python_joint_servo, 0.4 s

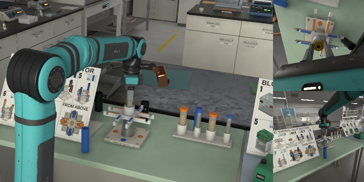R joints 28 0 101 0 80 60, 585 -273 957, 0 1 -100, 100 4 0, 33. Camera -808 -219 1570, 92 -5 -38, -3 -100 6
arm.servo_j([0.482, -0.006, 1.755, 0.006, 1.395, 1.049])
arm.gripper.move(0.033)

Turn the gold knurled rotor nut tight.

arm.servo_j([0.479, -0.008, 1.755, -0.001, 1.393, 1.064])
arm.gripper.move(0.050)
